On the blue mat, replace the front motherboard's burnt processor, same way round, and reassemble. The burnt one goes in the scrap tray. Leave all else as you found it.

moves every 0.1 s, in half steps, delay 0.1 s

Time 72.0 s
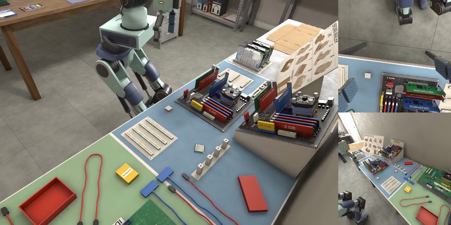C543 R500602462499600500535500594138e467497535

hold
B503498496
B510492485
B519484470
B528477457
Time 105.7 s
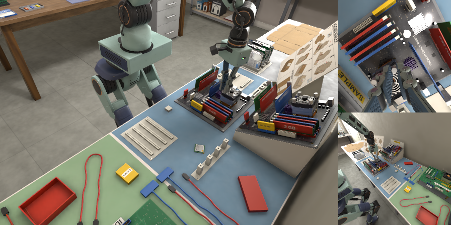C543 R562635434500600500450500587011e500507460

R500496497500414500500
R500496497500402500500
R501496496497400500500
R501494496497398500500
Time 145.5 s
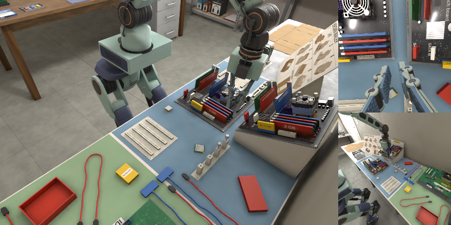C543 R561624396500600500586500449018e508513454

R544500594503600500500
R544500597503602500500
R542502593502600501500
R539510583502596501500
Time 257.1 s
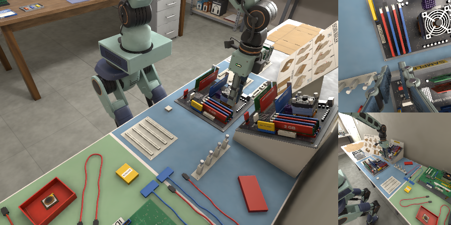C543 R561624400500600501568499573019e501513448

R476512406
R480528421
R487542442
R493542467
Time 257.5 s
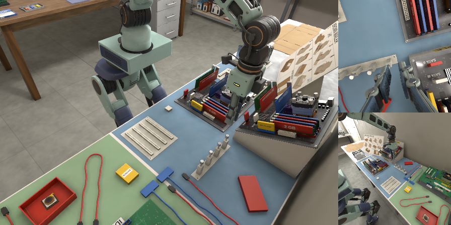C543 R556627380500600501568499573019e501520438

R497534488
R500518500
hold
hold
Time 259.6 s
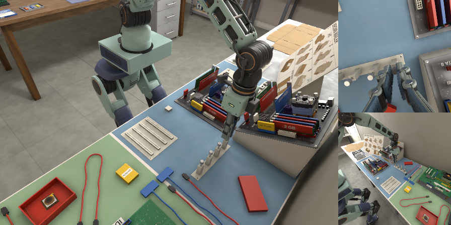C543 R555640376500600501568500573010e503526432

R500468500
R500450500498492499500
R500440500500480500500e480480510
R499434504500456500500e474480508
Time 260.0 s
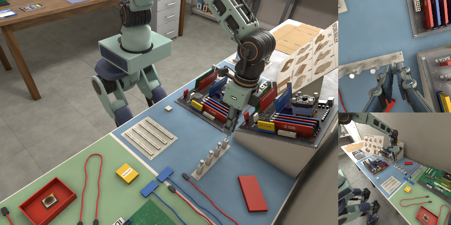C543 R555632376500600500565500576010e502523434

R501436511500432500500e473480509
R504444528500414503500
R504456541499404502500
R504470554500400500500
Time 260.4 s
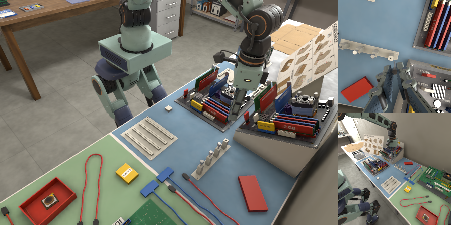C543 R556619380500600500516500599010e496518437

R504480564502398501500
R506492565500400503500
R507498566502400501500
R507500566500398500500
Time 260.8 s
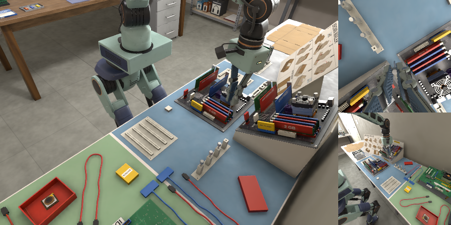C543 R557615392500600500451500587010e491513442

R507500566500398500500
R506500565502400501500e480492507
R506500565502400501500e479494504
R506500565500398500500
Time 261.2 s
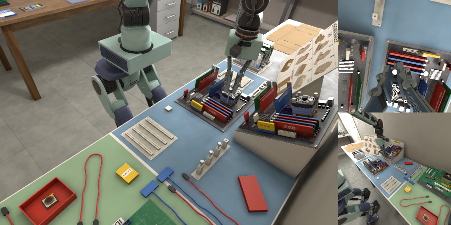C543 R558615408500600500402500519010e487510445

R507500566500400500500
R506502565502400501500
R507504566502400501500
R507510563502418501500
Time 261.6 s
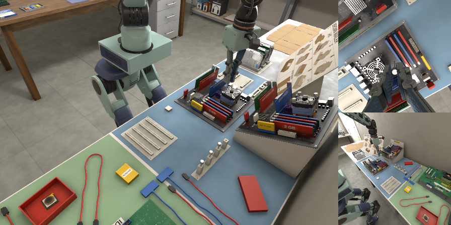C543 R560615423500600500416500445010e483508447

R506518558500434500500
R504526538500460500500
R502528517500480500500
R501518506
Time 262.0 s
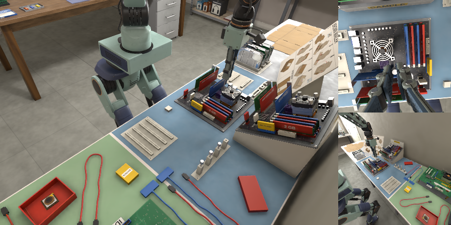C543 R561619433500600499446499416010e483509447

R500506500
hold
R500500500
hold
R502500501
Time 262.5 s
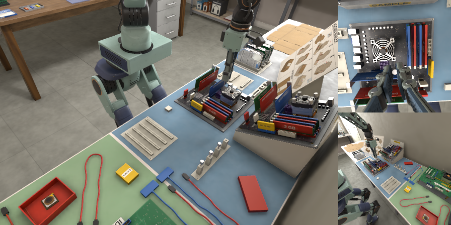C543 R561621434500600500447500415010e484509445

R504502498
R504504498
R503506500
R503508500
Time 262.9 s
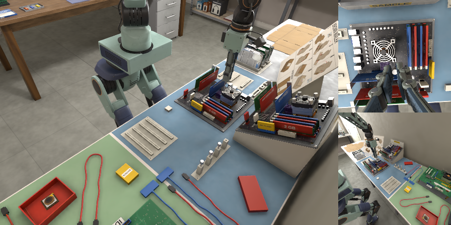C543 R562622433500600500447500415010e484510445

R500510500
R500510500
R500510500
hold
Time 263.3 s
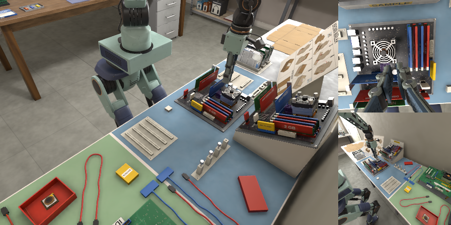C543 R562624433500600500447500415010e485511444

R500502500
hold
hold
R500508500
R500516500
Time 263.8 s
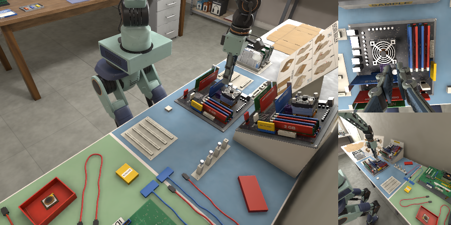C543 R562624433500600500447500415010e486511444

R500520500
R500518500
R500518500
R500518500
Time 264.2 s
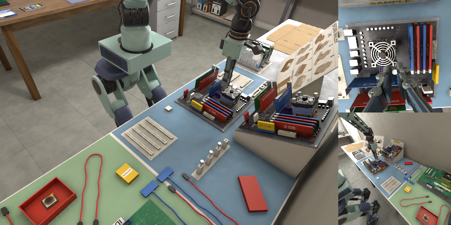C543 R562628433500600500447500415010e487512442

R500518500
R500518500
R500518500
R500518500
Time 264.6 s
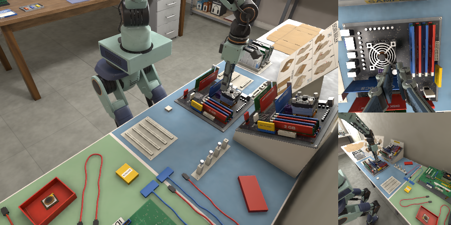C543 R562633434500600500447500415010e488514440

R500516500
R500512500
R498508499
hold
